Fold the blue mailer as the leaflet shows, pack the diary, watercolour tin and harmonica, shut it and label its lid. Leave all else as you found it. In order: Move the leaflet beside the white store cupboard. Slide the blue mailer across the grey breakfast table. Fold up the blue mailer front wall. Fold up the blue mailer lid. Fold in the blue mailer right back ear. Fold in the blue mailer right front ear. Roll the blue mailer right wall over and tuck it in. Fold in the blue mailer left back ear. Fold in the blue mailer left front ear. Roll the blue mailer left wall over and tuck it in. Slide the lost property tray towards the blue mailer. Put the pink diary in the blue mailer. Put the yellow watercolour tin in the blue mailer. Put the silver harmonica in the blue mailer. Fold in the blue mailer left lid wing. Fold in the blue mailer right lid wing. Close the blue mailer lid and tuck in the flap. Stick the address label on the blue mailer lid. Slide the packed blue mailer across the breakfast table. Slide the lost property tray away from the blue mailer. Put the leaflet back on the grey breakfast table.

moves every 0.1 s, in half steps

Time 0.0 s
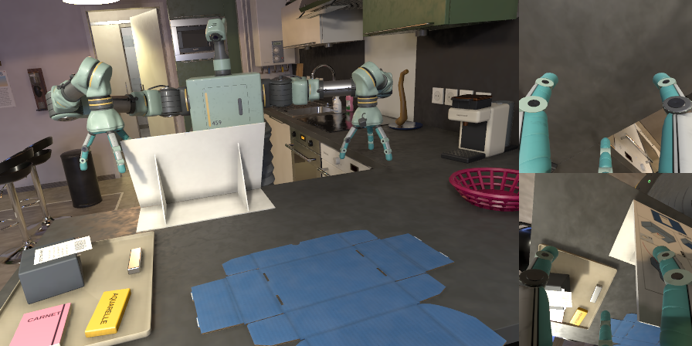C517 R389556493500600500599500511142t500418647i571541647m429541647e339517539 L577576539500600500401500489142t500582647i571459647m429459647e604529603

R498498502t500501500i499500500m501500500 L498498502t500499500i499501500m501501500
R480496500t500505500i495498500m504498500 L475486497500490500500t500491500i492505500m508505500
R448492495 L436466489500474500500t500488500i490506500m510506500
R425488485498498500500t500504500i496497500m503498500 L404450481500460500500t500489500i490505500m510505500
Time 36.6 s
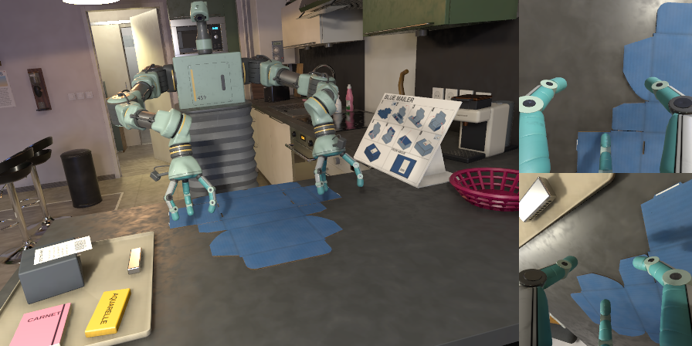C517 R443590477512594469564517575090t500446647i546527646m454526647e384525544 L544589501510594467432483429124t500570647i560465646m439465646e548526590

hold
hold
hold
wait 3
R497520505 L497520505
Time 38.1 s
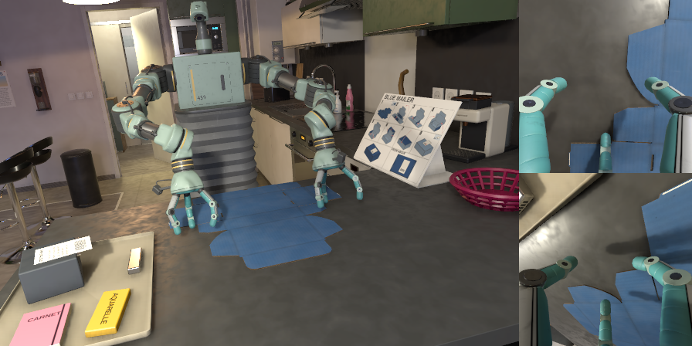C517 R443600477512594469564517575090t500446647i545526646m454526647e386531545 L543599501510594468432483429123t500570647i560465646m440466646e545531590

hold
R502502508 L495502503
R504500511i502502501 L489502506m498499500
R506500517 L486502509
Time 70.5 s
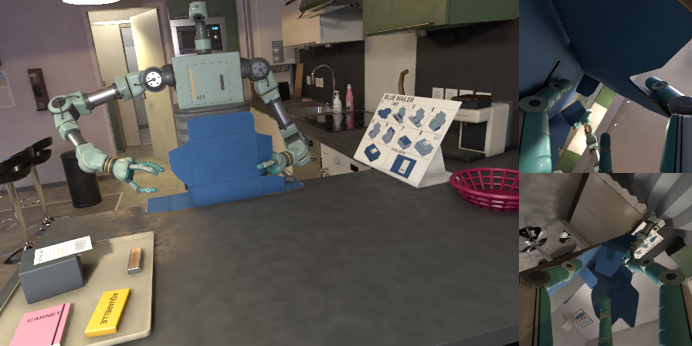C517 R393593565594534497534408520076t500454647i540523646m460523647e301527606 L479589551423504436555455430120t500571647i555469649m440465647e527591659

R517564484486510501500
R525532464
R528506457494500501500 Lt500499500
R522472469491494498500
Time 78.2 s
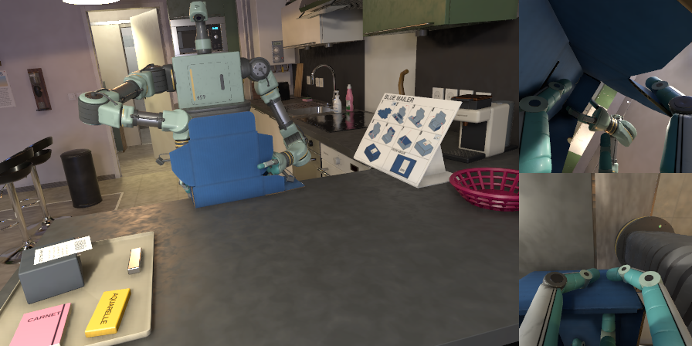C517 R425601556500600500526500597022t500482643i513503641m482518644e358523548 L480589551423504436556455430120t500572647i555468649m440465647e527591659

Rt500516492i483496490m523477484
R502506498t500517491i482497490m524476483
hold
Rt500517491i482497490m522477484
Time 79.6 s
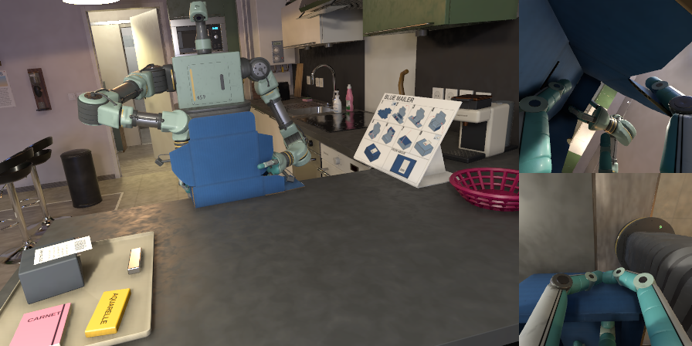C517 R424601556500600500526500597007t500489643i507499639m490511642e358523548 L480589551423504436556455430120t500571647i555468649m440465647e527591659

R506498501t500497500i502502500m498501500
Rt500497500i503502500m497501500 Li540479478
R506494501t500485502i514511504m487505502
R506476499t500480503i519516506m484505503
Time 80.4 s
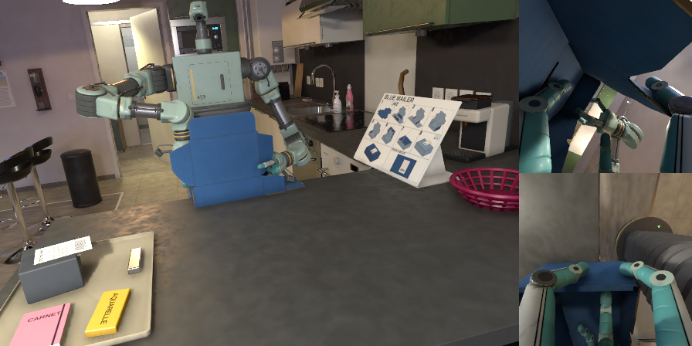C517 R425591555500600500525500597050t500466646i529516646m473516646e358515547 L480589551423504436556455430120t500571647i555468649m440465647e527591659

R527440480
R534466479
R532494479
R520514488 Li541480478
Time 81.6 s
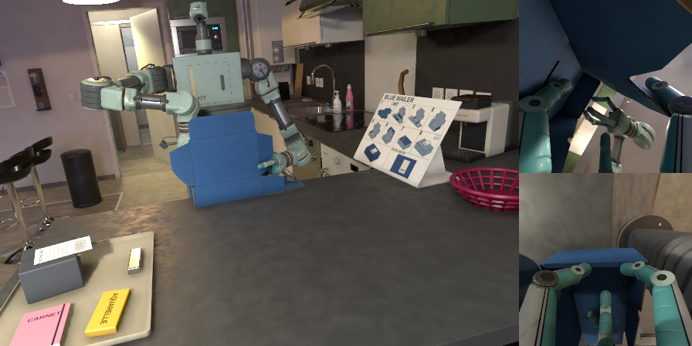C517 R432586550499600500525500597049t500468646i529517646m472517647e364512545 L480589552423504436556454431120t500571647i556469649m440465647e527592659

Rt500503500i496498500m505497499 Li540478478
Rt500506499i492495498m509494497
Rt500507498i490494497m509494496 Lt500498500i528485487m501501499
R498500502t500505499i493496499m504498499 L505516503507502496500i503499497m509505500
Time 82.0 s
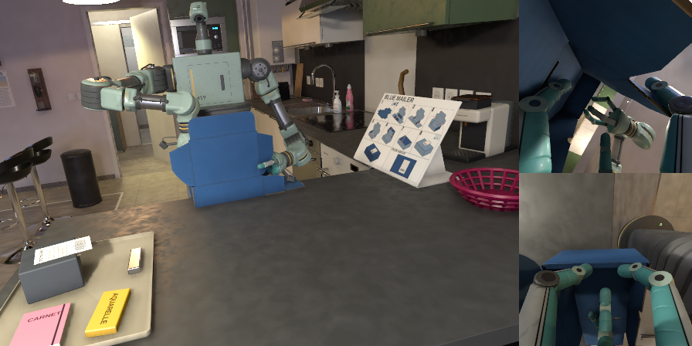C517 R432586550499600499525501597037t500470645i523513644m479512644e364512545 L480589551423504436556454431119t500571647i555468649m440465647e527592659

R501482506t500497501i505503502m493504502 L511500504511502496500i497502497m510506500
R519472504502498500500t500495502 L524482505513506495500i496503498m511506500
R537472500500496498500m493504502 L532472506511510496500i493505499m510506500
R533484503t500499501 L524476507i490506500m510506500
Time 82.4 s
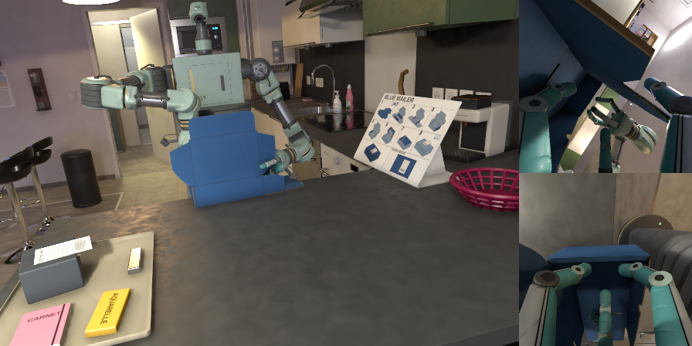C517 R434583550500600500524500597047t500467647i527516646m473515646e366510544 L483587552422510439552458426102t500569647i547473647m453473647e533589658

Li490506500m510506500
R503498504500500500500 Li490506500m510506500
L496498501i489506500m510506500
R496498501 Li489506500m510506500
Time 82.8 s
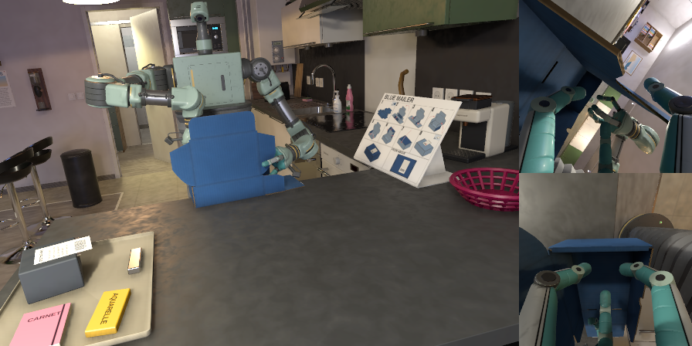C517 R437582550500600500524500597048t500468647i527516646m472516647e368510544 L485586552420511440551458424083t500569647i534481647m465480647e535588657

Li495503500m509505500
Li496502500m505503500
Lt500493500i498501499m501501499
R505506503 L507494503500502500500t500474499i481511492m516509493
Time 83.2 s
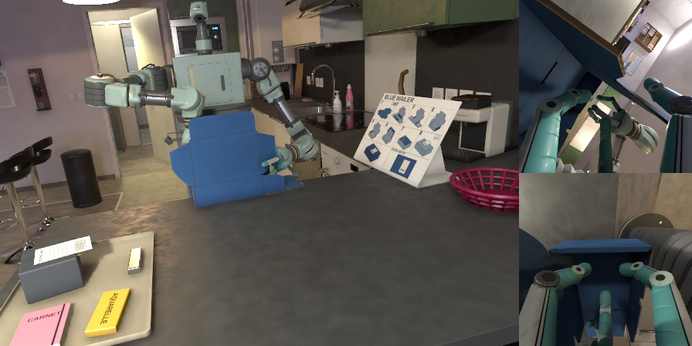C517 R437582550500600500524500597048t500468647i527516646m472516647e368510544 L485586552420511440551459424071t500568647i527484647m472484646e535588657

R523532501500498500500 L527486504503512495500t500488500i499501500m502501500
R539564500 L553478507505518493500t500488500
R537594502 L572480512t500492499i498501500m503502500
R523600503500498500500 L577486517504508499500t500478496i479512489m522512489
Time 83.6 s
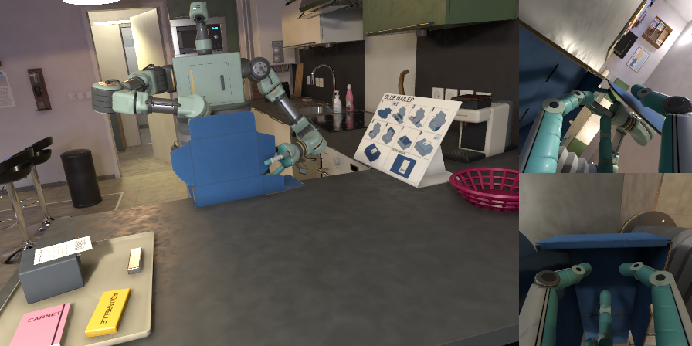C517 R442592549500600500523500597048t500468647i527516646m472516647e374516543 L492584553417515447543459420051t500548647i523487646m477487646e543583654

R507580505 L569490518509502502500t500497500i503498501m497498501
R501552504 L556490515518502507500t500495501
R496534503 L542490507529500512500t500498502
R496528503 L533490501538500517500t500494500i503498501m497498501
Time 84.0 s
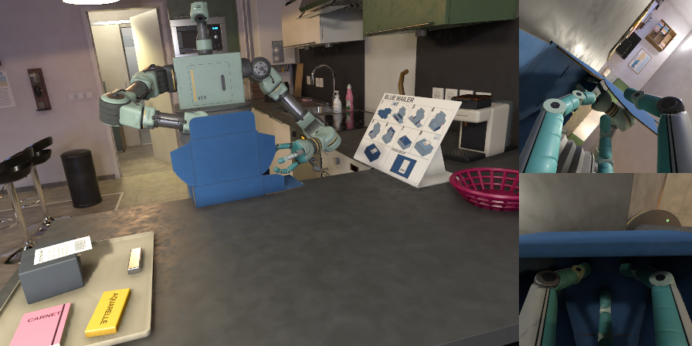C517 R443604550500600500522500598048t500468647i527516646m472516646e376525544 L504582555415517450544468416046t500538647i524486646m476486646e550577655

L526490499547498519500t500487496i484509492m516510492
L523490495551498520500t500496500i502499500m498499500
R496518501t500499500 L521490492555498521500m494497502e518480470
Ri501500501 L516490490556500523500t500502502
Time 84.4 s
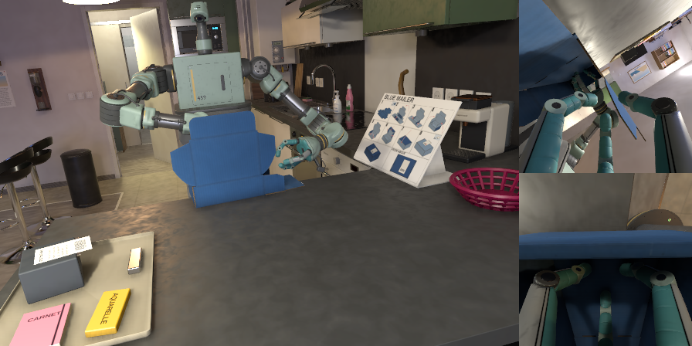C517 R444604550500600499522501597048t500468646i528516646m472516646e376525544 L508581555413521454547501412038t500531646i522487645m478487645e555573652

L514490491558500525500
L515490493558500525500t500499500
Ri500500502 L515490493560498524500
Rm498499502 L514490491560498524500
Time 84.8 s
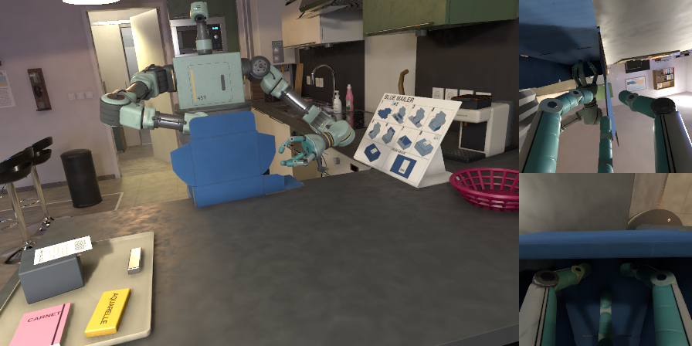C517 R444604550500600500522500598048t500468646i528516646m473516646e376525544 L511580554410523462544539419044t500531647i526485646m474485647e557569646

L512490491560498524500
L512490491560500524500
Rt500499501m498500502 L512490491560500524500
Ri500501502 L514490491558500525500
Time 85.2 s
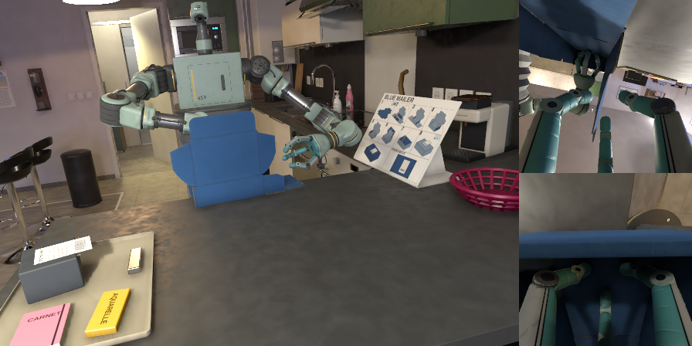C517 R444604550500600500522500598048t500468646i528516646m473516646e376525544 L514578552407521470536572441044t500530646i526485646m474485647e559565640

Rm497500502 L514490491558498525500
L502492489554498522500
L470494482535500513500
L435496475e469522470
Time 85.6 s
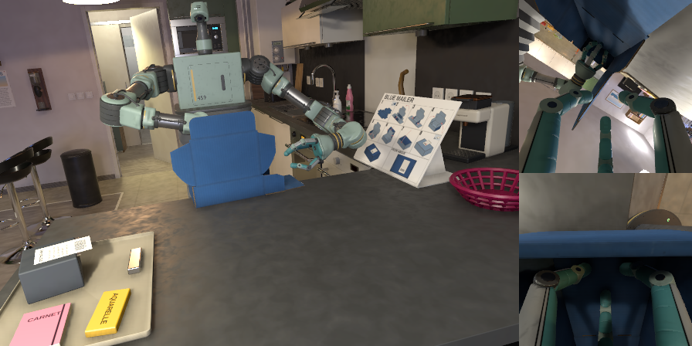C517 R444604550500600500522500598048t500468647i528516647m473516647e376525544 L515577550405518476525591468044t500530646i526485646m474485647e559563634

Rm496500502 L414496469502500502500
L421498465
L452498457
L485498448
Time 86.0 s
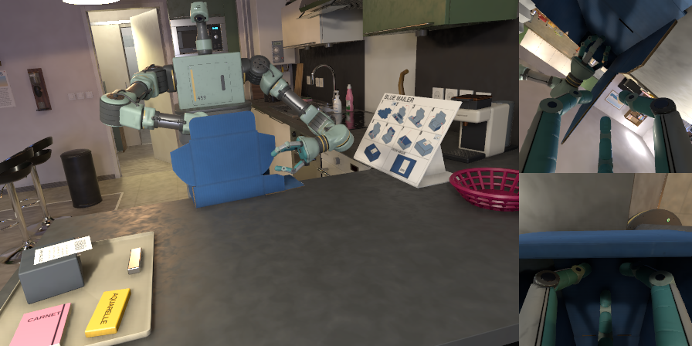C517 R444604550500600500522500598048t500468647i528516647m473516647e376525544 L502577544404517476524592469044t500530646i526485646m474485647e553568629

L506498442
Rm495501501 L511498447i499500500
L507498464
Ri501502501
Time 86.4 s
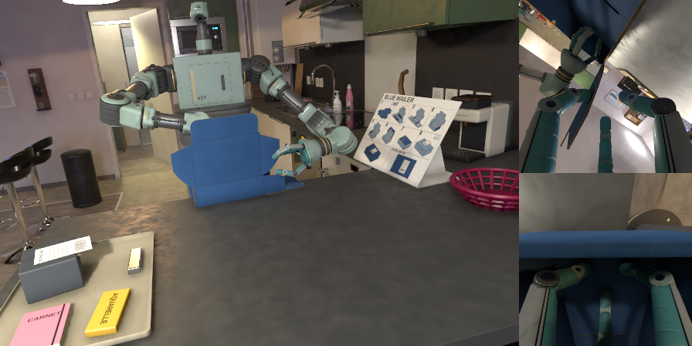C517 R444604550500600500522500598048t500468647i528516646m472516646e376525544 L503577535404517476524592469046t500530646i529484647m474485647e550564619

Ri501502502 Li496501499
Li495501499
Li494501499
Ri502501502
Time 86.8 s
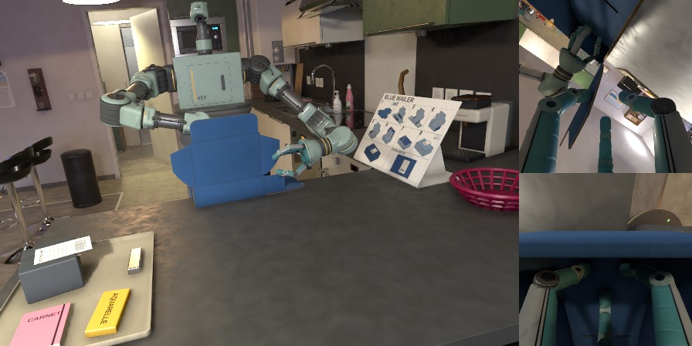C517 R444604550500600500522500598048t500468647i527516646m472516646e377525544 L503577535404517476524592469046t500530646i529485647m474485647e550564619

Li494501499
Rm495502502 L501502504i494501499
Ri502502502 L503518524i493501499
L505538544
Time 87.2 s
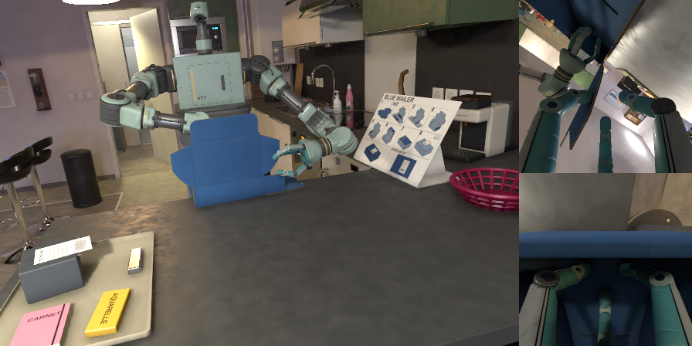C517 R444604550500600500522500598048t500468647i527516646m472516646e377525544 L503578536404517476524592469044t500530646i526484647m474485647e550565620

Rt500498500i503502502 L509560555
Rm495502502 L510566557
L504550556497498496500i502500500
R495518503i503502502m495503502 L491526557493498495500i504500500
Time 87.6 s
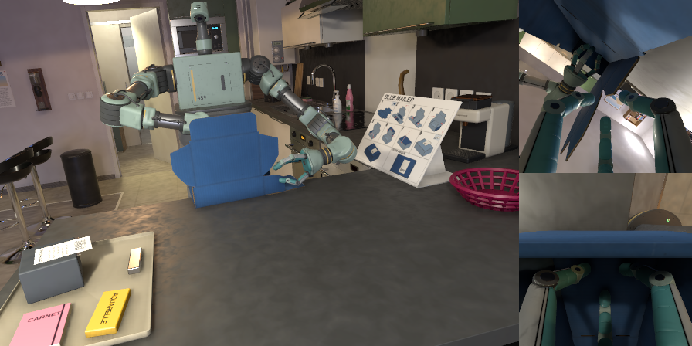C517 R444604550500600500522500598048t500467646i528516646m472515646e376525544 L505589546405517475525592469042t500530646i522485646m474485647e552569630

L479506555490496492500
L470500553488494490500
L464498551487492488500e498522570
Ri504502502 L458496545487492486500
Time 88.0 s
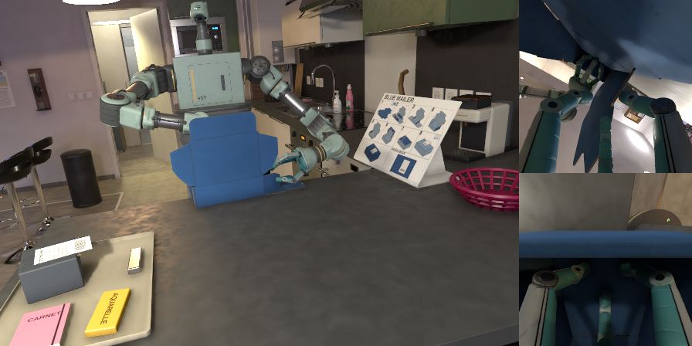C517 R444604550500600500522500598048t500467646i528516646m472515646e376525544 L501590555407521470531588463044t500530646i525485646m474485647e553572643

Rt500499501m495504502 L451496539489492488500
L445496532491492488500
L441496520494490489500
Rm494504502 L439496511496490491500t500499500
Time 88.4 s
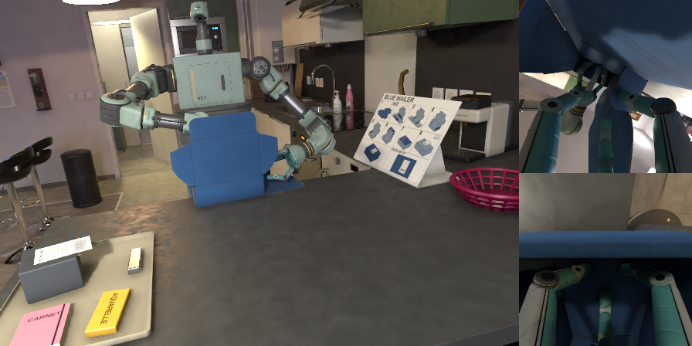C517 R444604550500600500522500598048t500468647i528516646m472516646e376525544 L492589561411526464540582460044t500531647i526485646m474485647e552575652

L437498501498490492500
L439498492500490492500
L441498482502488491500
L445496473505486493500t500499500
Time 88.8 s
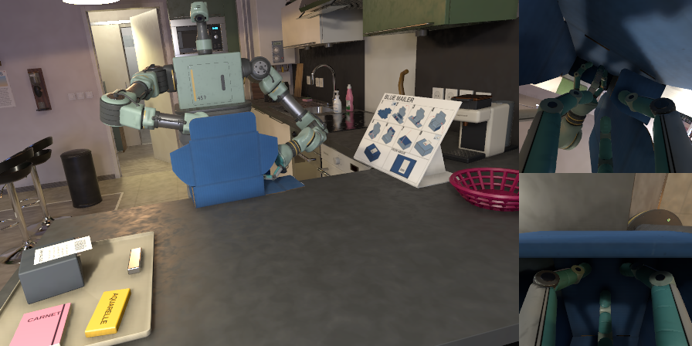C517 R444604550500600500522500598048t500468647i528516646m472516646e377525544 L482590560415531458547580463044t500530647i526485646m474485647e548578653

Ri505502503 L451496463507486494500
Rm494505503 L458498456507486496500
L467498450509486496500
Rt500499500 L476500452510486498500
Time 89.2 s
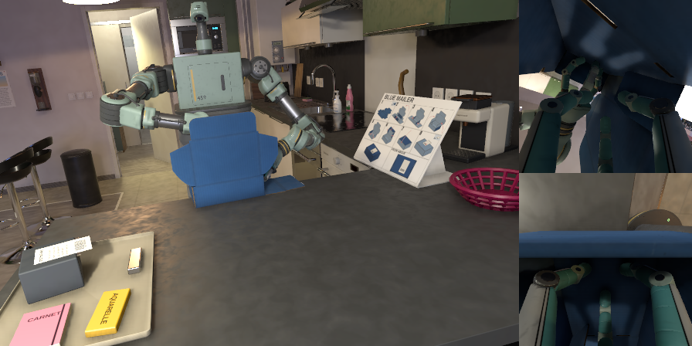C517 R444604550500600500522500598048t500467647i528516647m472516647e377525544 L474590553420535452552580471043t500529647i526485646m474485647e544581646

Rm493505502 L485498466508490498500
L495498487504496499500
L508498517498504500500t500501500
L523498540492510502500
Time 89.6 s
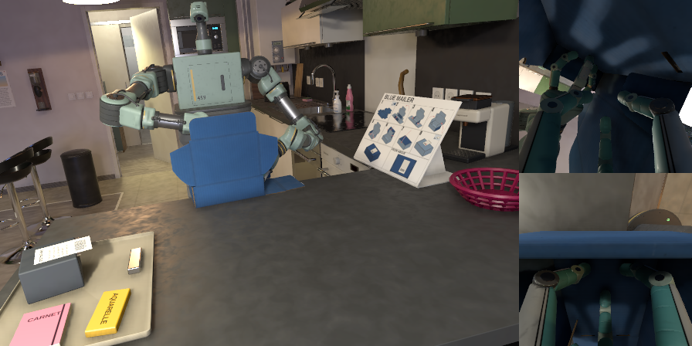C517 R444604550500600500522499598048t500467647i527516647m472516647e377525544 L473590549421537451554581475043t500529647i526485646m474485647e542581643

Ri506502502 L536498556489516504500
Rm493505502 L547498558489518504500
L557498549491516506500e531482542
L566500541493514508500
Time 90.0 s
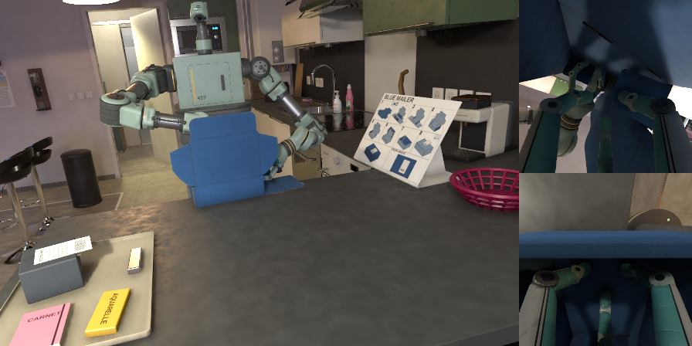C517 R444604550500600500522500598049t500467647i527516646m472516646e376525544 L481589559416532456549580465044t500530647i526485646m474485647e548578652

Rt500500501i506502502 L574498530495512507500
L570498522497510507500
Ri507502502m493506502 L547496511
hold
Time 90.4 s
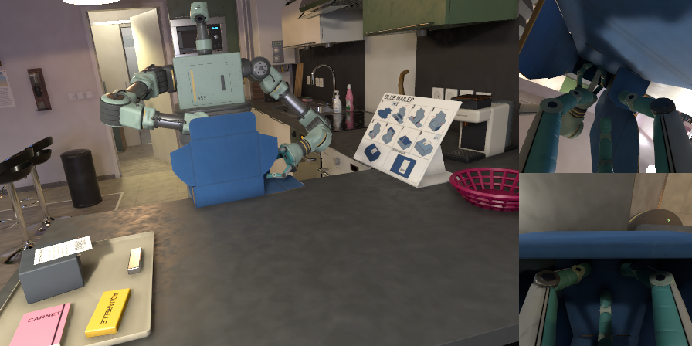C517 R444604550500600500522500597048t500468647i528517646m472516646e376525544 L493589563412528461543581461044t500530647i526485646m474485647e553575656

L502498502
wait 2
Rt500499500
Rm492505503
L498500498
Ri507501503m492505503 L496500499
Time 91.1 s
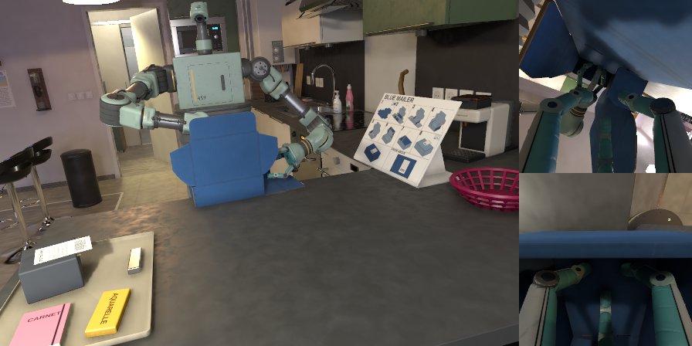C517 R444604550500600500522500597049t500467647i528517646m472516646e376525544 L494589563412528461543581461044t500530647i526485646m474485647e554574656

L496500499
hold
hold
Ri508501503 L507496513520494506500
L518492527540486514500
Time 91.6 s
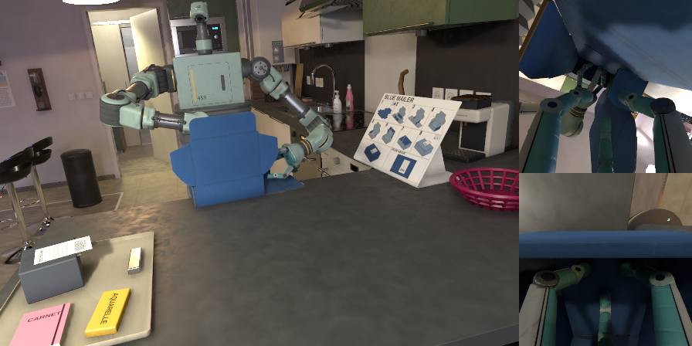C517 R444604550500600500522500598049t500467647i528516647m472516647e376525544 L494590564412528461543582463044t500530647i526485646m474485647e554574656

Rm491505503 L524488538555482519500
L525486540557480521500
L524486538559480520500
Rm491506502 L526488537557480521500e519476533
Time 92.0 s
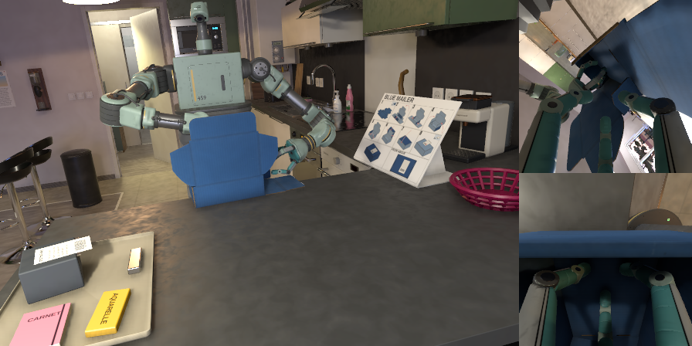C517 R444604550500600500522500598048t500467647i528516647m473516647e376525544 L499588570413531461534594499044t500530647i526485646m474485647e558570663

Rt500501499 L523490540555482521500e518478535
L518492547553482520500e514476540
Rt500501500i508502502m491506502 L508498560544486515500
Rm492505502 L494504571533490511500
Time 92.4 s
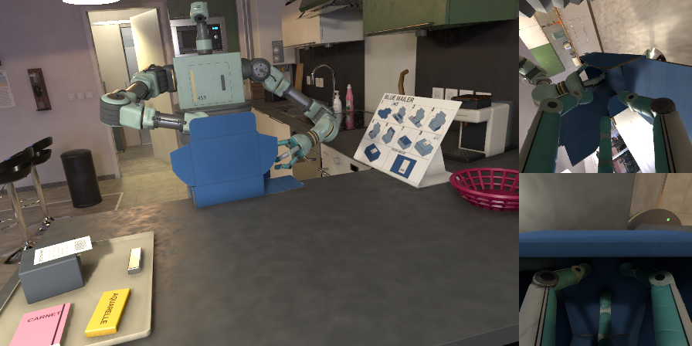C517 R444604550500600501522499598049t500468646i528516647m471517647e376525544 L502587579414534462522592533044t500530647i526485646m474485647e561565671

L470512572518494508500
Rt500499500 L449514560
L437510523500500500500
Rm493504502 L441504484498504498500
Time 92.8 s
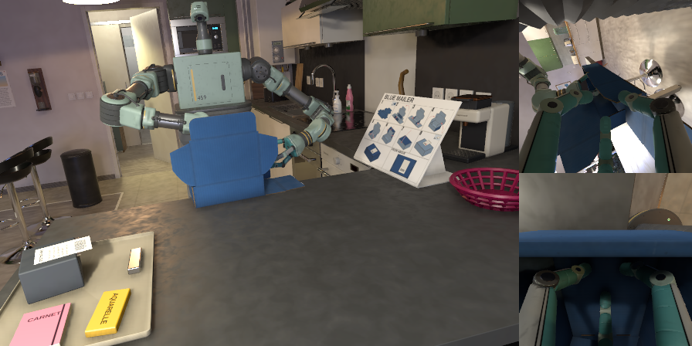C517 R444604550501600500522500598050t500468646i528516646m470517646e376525544 L496589589414534462517590541044t500530647i526485646m474485647e560564680

L464498452493508495500
Rm494504503 L488498441489512496500
L500498441487514495500
Rm495503503 L496498444485516495500
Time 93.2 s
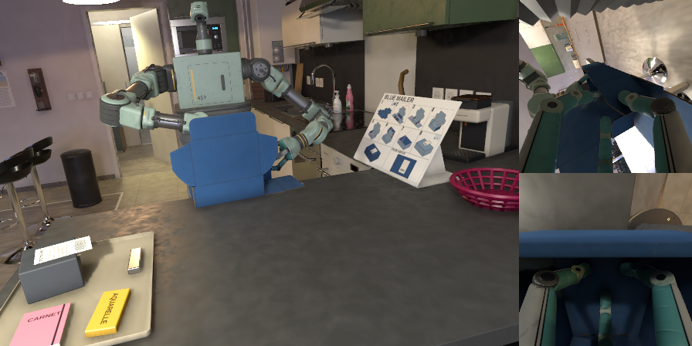C517 R444604550501600500522499598050t500468646i529516646m471517647e376525544 L492589580412534466521591535044t500530647i526485646m474485647e558569669

L484498444487516495500
Ri506503503 L474496446489514496500
L464496452493512497500
L457496460496512499500
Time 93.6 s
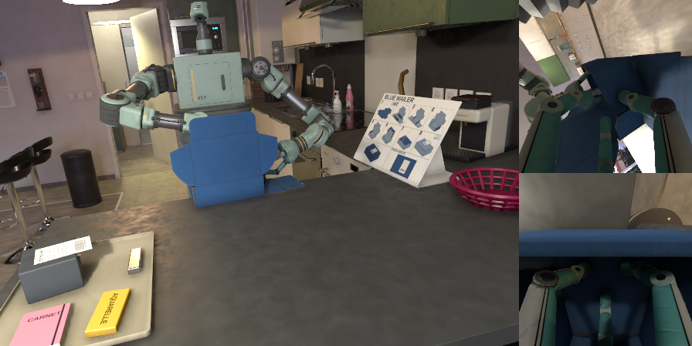C517 R444604550501600500522499598050t500467646i529516646m471517647e376525544 L488589571410533472526593526044t500531647i526485646m474485647e556571656

Rm495503502 L451498469498512500500
L446498477500510500500
Ri506503503m495502502 L442498488504508501500
L440498496507508503500t500499500
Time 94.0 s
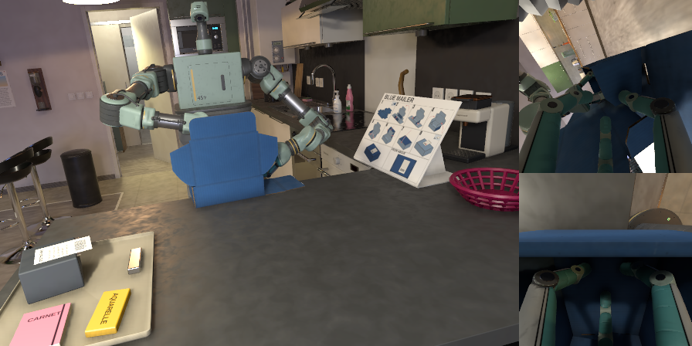C517 R444604550501600500522499598050t500467646i529516647m471517647e376525544 L479589566408533478528593524044t500531647i526485646m474485647e553574647

Rm496502502 L440498508511506504500e472520475
L444498516513506503500
L455500520513504503500
L469500517511502502500
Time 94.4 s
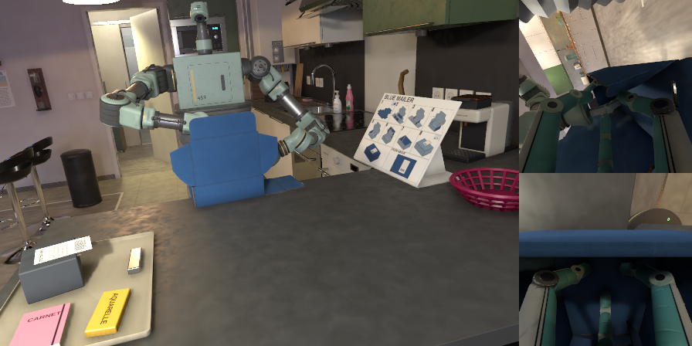C517 R444604550501600501522499598050t500467646i529516647m471517647e376525544 L470589569407533484527592530043t500530647i526485646m474485647e548577644

Rm497501501 L493498506502500500500
L517498492496498499500
Ri506504502 L543498483489496496500
L561498481485494497500t500501500
